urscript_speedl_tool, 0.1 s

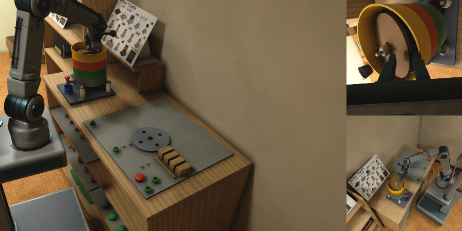R -350 663 1485, -26 82 50, 39 57 -73, 29. Camera 942, 6 57 82, 99 -11 0

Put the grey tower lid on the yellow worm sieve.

speedl(in_tool([0.000, 0.016, 0.006, -0.52, -0.04, -0.04]), a=5)
rq_move(188)
